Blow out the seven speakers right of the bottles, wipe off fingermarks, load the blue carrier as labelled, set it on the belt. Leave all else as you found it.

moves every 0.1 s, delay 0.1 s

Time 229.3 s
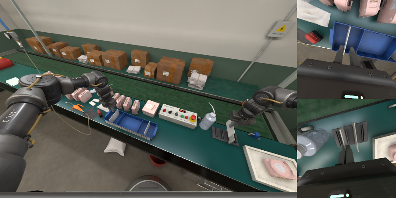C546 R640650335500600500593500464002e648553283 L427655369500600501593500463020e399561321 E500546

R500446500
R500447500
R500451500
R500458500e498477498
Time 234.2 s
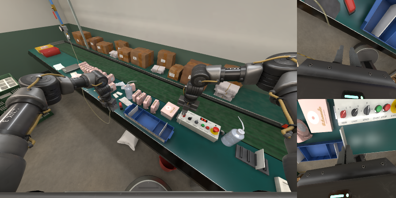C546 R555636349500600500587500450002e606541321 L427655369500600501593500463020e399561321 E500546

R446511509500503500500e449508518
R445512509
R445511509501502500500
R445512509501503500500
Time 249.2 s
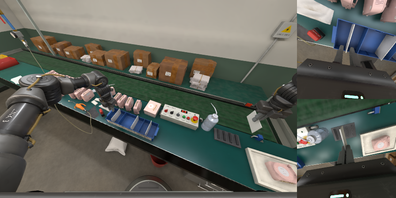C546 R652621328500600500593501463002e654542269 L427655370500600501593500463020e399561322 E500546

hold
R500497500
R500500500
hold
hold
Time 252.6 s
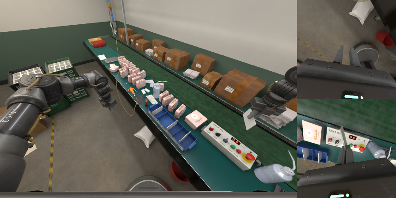C546 R642620331500600500591500458002e652538274 L427655370500600501593500463020e399561321 E500546

R445514516500508501500e484497530
R445514517500508501500
R445514516500507500500
R445514516500507500500
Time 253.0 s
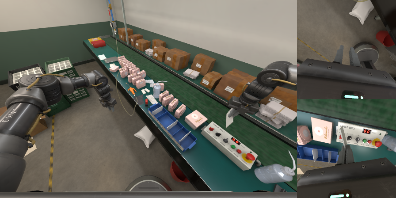C546 R621626337500600499586500449002e645538286 L427655369500600501593500463020e399561321 E500546

R445514516501508500500
R445514516501508501500
R446514515500508501500e468506535
R445514516500507500500e463505536
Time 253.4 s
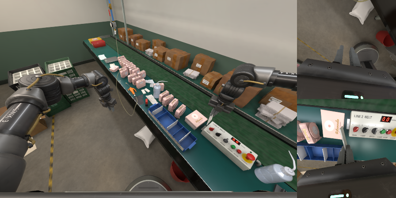C546 R598632343500600500580500440002e635540300 L427655369500600501593500463020e399561321 E500546

R446514516500507500500e459506535
R446513517500508500500
R445513516500508500500
R445513516501507500500
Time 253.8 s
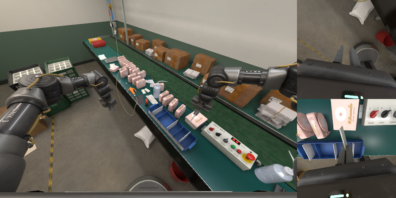C546 R576637350500600499573500432002e618543314 L427655369500600501593500463020e399561321 E500546

R446514516501507500500
R447515516500508501500
R448518515500508501500
R452522514501507500500
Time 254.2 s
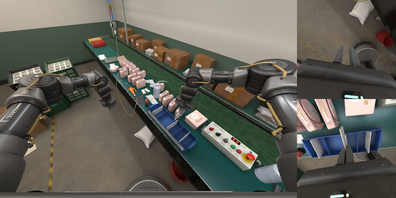C546 R554643356500600499565500424002e599549325 L427655369500600501593500463020e399561321 E500546

R463530511501505500500
R477536507
R490532503e482519503
R498522501e493513500
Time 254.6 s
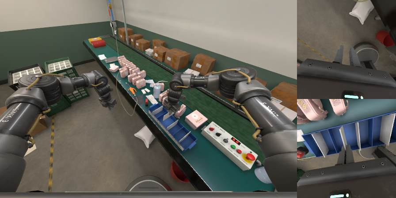C546 R539655361500600500560500420002e583558329 L427655369500600501593500463020e400561321 E500546

R501510500e497505501
Re501504500
hold
hold
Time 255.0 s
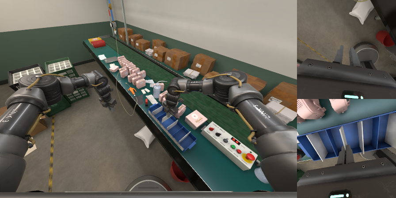C546 R538661361499600500560501420002e581561329 L427655369500600501593500463020e399561321 E500546

hold
R500502500500501500500
R500504501
R500505501
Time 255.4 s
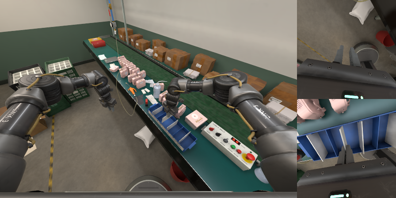C546 R538661361499600500559500419002e581562329 L427655369500600501593500463020e399561321 E500546

R500505500
R500506500
R500505500
R500503500
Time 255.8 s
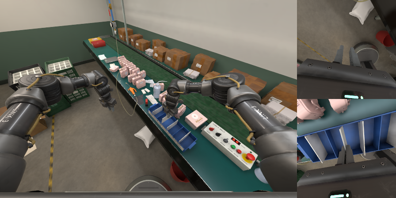C546 R538664361499600500559500419002e580564329 L427655369500600501593500463020e399561321 E500546

hold
hold
hold
R500506499
R500513499
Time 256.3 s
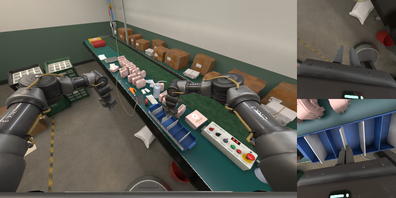C546 R538664361499600500559501419002e580564329 L427655369500600501593500463020e399561321 E500546

R500520500
R500522500
R500519500
R500513500
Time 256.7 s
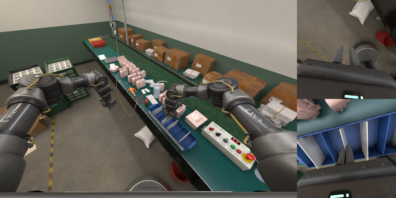C546 R538672361499600500559500419002e578569328 L427655369500600501593500463020e399561321 E500546

hold
hold
hold
R500500500
R500500500500500500518
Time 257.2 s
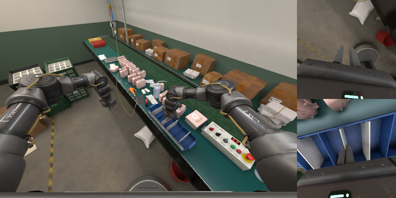C546 R538674361499600500559500419002e577571328 L427655369500600501593500463020e399561321 E500546

hold
hold
hold
hold
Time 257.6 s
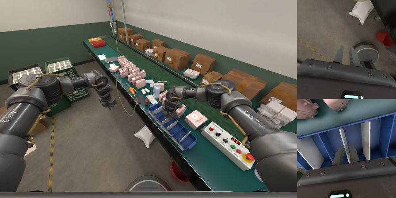C546 R538674361499600500559500419020e577572328 L427655369500600501593500463020e399561321 E500546

hold
hold
R500495500
R500490500
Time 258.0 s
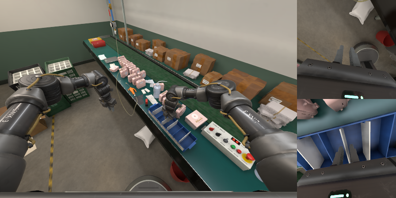C546 R538674361499600500559500419020e577571328 L427655369500600501593500463020e399561321 E500546

R500480500
R500473499
R500468500
R500470500e505477502
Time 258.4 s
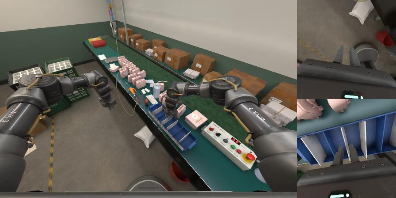C546 R538666361499600500559501419020e579567329 L427655369500600500593500463020e399561321 E500546

R501476500
R501485499
R500493499
hold
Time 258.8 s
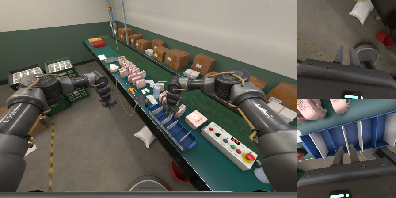C546 R538658361499600500559501419020e582560329 L427655370500600501593500463020e399561321 E500546

hold
hold
B500500501
B500500505
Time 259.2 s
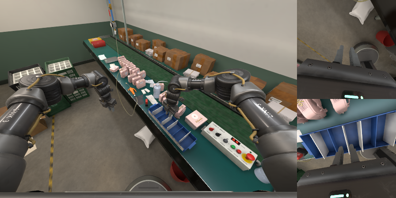C546 R538657361499600500559500419020e582559329 L427655369500600501593500463020e399561321 E500546

B500500512
B500500520
B500500527
R498499500 L498500499 B501500534
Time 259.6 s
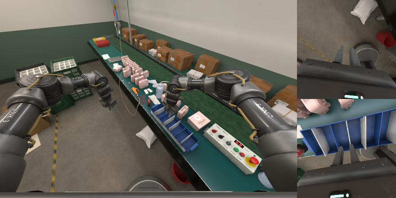C546 R537657361499600500559501419020e582559328 L427655369500600500593500463020e400561322 E500546

B501500541
B501500548
R499500500 L499500500 B500500553
B501500560
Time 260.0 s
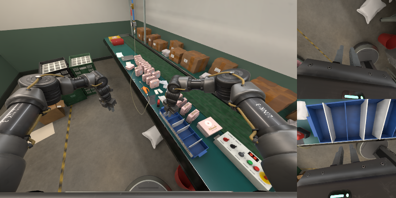C546 R537657361499600500559500419020e583559327 L427655369500600500593500463020e401561323 E500546

B501500565
R499500500 B501500570
B501500574
L499500499 B501500577
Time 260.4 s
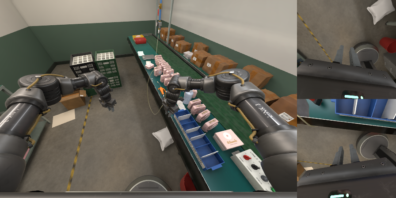C546 R537657361499600500559500419020e584560327 L427655369500600500593500463020e402561324 E500546

B501500579
B501500583
B501500585
B501500584
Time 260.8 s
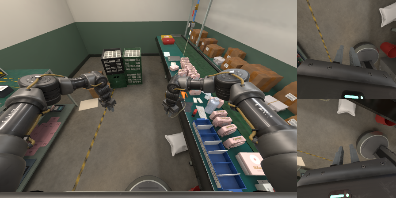C546 R537657361499600500559500419020e584560326 L427655369500600500593500463020e402561324 E500546

B501500584
B501500584
B501500584
L500499499 B501500582
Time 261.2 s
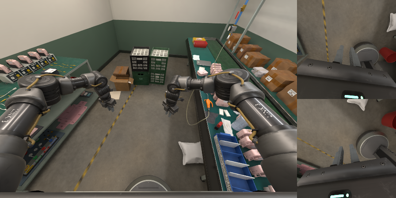C546 R537657361499600500559500419020e584560326 L427655369500600500593500463020e402561324 E500546

B501500580
B501500578
B501500574
B501500569
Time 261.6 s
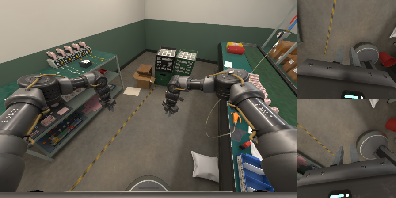C546 R537657361499600500559500419020e584560327 L427655369500600500593500463020e401561324 E500546

B501500564
L501500500 B501500559
B501500553
L501500500 B501500547
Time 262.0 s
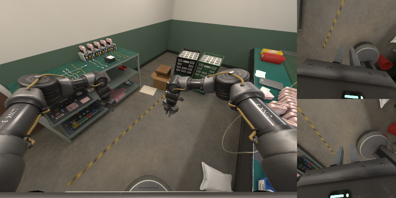C546 R537657361499600500559500419020e583560327 L427655369500600501593500463020e401561323 E500546

L501499500 B500500540
B500500534
R502499499 L502499500 B500500526
B501500519
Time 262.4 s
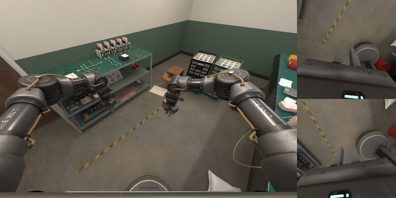C546 R537657361500600500559500419020e582560328 L427655369500600501593500463020e400561322 E500546

B500500511
L501500501
R501500500 L501500500 B503500497
B509500489
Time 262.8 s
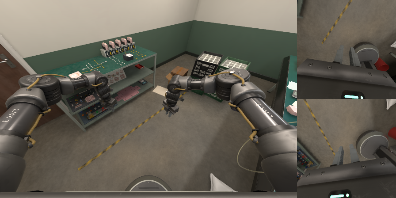C546 R538657361499600500559500419020e581559329 L427655370500600501593500463020e399561321 E500546

B515500481
B520500473
R502502502 L502501502 B525499466
B530499459
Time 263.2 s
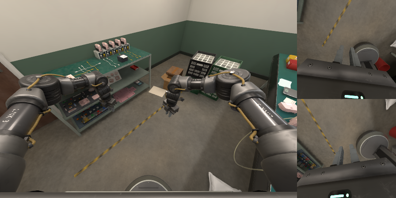C546 R538657361500600500559500419020e580559329 L427655370500600501593500463020e398561319 E500546

R502500499 B536499454
L501500501 B540498449
B544498441
R501501501 B549497436
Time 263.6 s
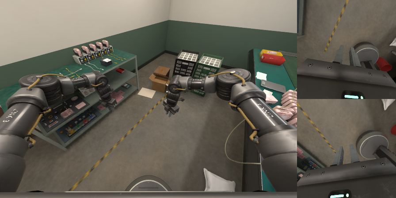C546 R538657361500600500559500419020e580559329 L428655370500600501593500463020e398561317 E500546

B552497433
B555496428
B557496425
L502499500 B561496422
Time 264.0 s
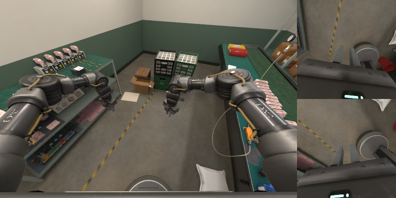C546 R538657361500600500559500419020e579559328 L428655370500600501593500463020e397561315 E500546

B562495421
B564495416
R502500500 B565495416
B565495417
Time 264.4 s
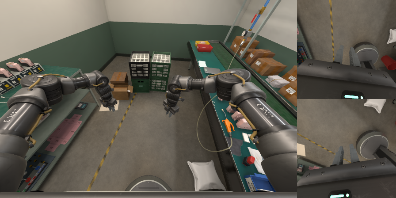C546 R538657361500600500559500419020e579559328 L428656370500600500593500463020e398561315 E500546

B565494415
B563495417
B563495420
B562495420
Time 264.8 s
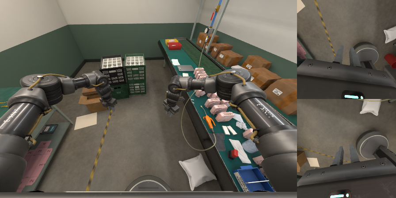C546 R538657361499600500559500419020e579559328 L428656370500600500593500463020e397561315 E500546

B560495423
B556495429
L500498498 B554496431
B550496435
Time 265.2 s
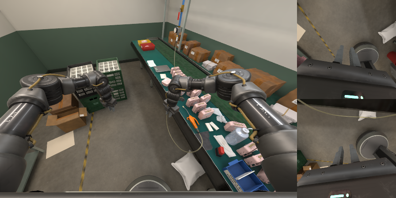C546 R538657361499600500559500419020e579559328 L428656369500600500593500463020e397561315 E500546

R500499499 B547496440
B542497446
B537497455
R499499498 L499499498 B533498459
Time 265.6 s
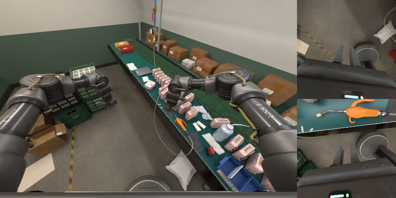C546 R538658361499600500559500419020e580559328 L428656369500600500593500463020e398561317 E500546

L499499498 B528498467
R499499499 B522498475
B517499481
R499499499 B511499489
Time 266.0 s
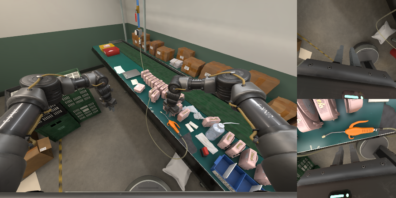C546 R538658361499600500559500419020e581559328 L428656369500600500593500463020e399561320 E500546

R498498498 L498499498 B506499494
L498499498
R499499499
hold
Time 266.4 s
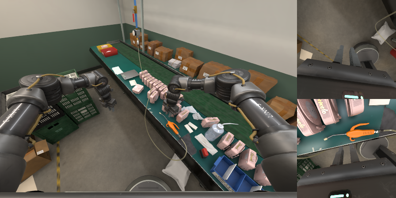C546 R538657361499600500559500419020e582559329 L427655369500600500593500463020e399561321 E500546

hold
hold
hold
hold
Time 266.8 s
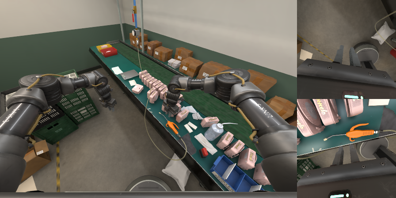C546 R538657361499600500559500419020e581560329 L427655369500600500593500463020e399561321 E500546

hold
R505500501500500500536
R513500504
R525500508
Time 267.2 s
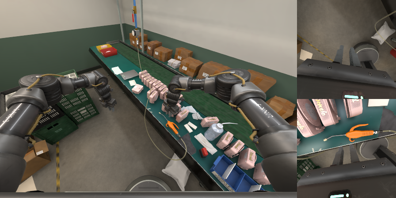C546 R539657361499600500559500419024e582560329 L427655370500600501593500463020e399561321 E500546

R536500512500499500500
R546500514
R549500515500499500500
R548500515500499499500
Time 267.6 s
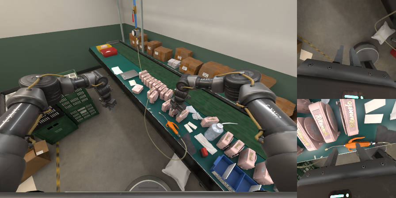C546 R554657366499600500560500420056e589559327 L427655369500600501593500463020e399561321 E500546

R543500513
R530501509
R518502506
R508502503
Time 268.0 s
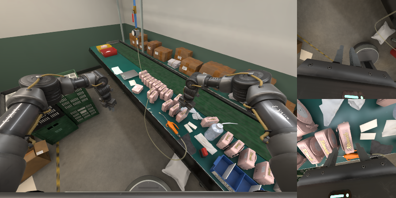C546 R569658371500600500561500420056e596559325 L427655369500600501593500463020e399561321 E500546

hold
hold
hold
R499505500
R499511500
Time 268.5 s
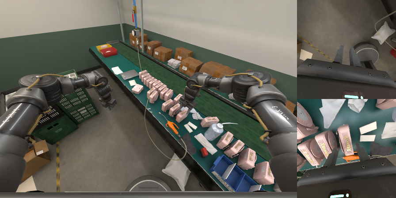C546 R570658372500600500560500420056e597559325 L427655369500600501593500463020e399561321 E500546

R500517500
R500519500
R500518500
R500515500
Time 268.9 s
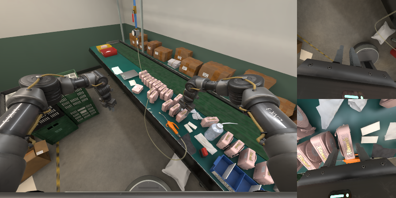C546 R570665372500600500560500420056e595563325 L427655369500600501593500463020e399561321 E500546

hold
R500503500
hold
R500500499500500500494
hold
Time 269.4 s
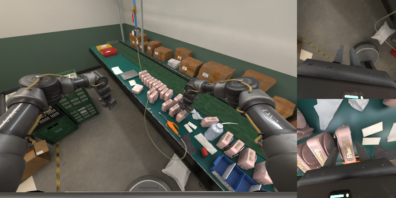C546 R570668372500600500561500420056e594566325 L427655369500600501593500463020e399561321 E500546

R500500500500500500494
R500500500500500500494
R499500500500500500494
R500499500500500500494
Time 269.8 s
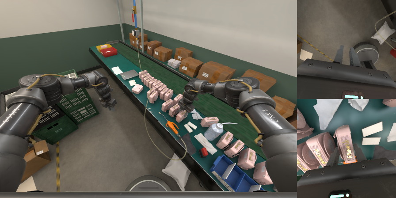C546 R570668372500600500561500420044e594566325 L427655369500600501593500463020e399561321 E500546

hold
R500499500500500500494
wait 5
R500499500
hold
hold
R500493500
R500485500e504487500
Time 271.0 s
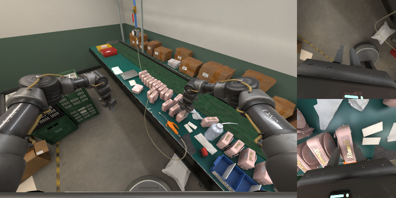C546 R570668372500600500561500420041e593566325 L427655369500600500593500463020e399561321 E500546

R500471500e508477499
R500459499e510470499
R500448500e512465498 Le500499499
R500444499e511463497
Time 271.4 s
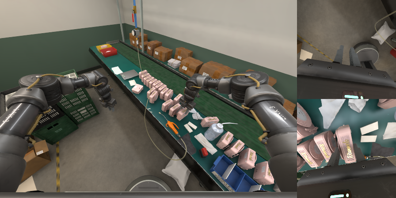C546 R570658372500600500560500420041e596558325 L427656369500600500593500463020e399561321 E500546

R500443499e508463496
R500442500e506462495
R500441500e504462494
R500443500e500459493
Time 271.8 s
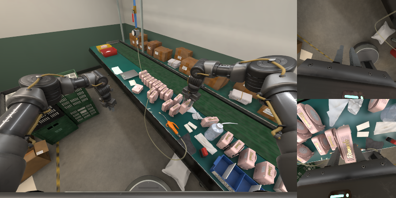C546 R570635372500600500561500420041e600543324 L427655369500600500593500463020e399561321 E500546

R500447500e497460493
R499453500e495464493
R499465499e495471493
R500477500500500500500e496480495
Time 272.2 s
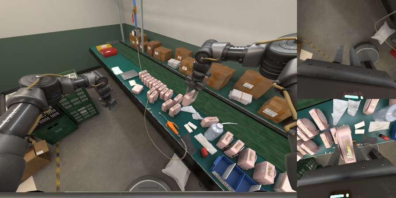C546 R570614372500600500560500420041e600528321 L427655370500600501593500463020e399561321 E500546

R500489500e498490497
Re500497499
hold
hold
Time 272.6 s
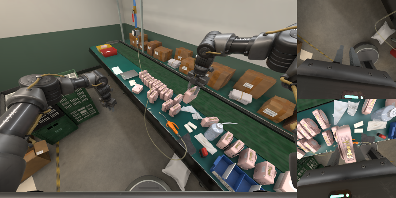C546 R570608372500600500561500420041e599522320 L427655369500600500593500463020e399561321 E500546

hold
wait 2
B500500494
B500500484
B501500471
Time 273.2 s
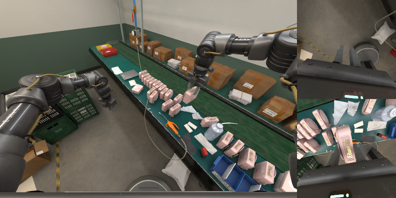C546 R570608372500600500560500420041e599523320 L427656369500600500593500463020e399561321 E500546

R503500499 L503499500 B501500460
B500500450
R503500499 B499500441
B499500434
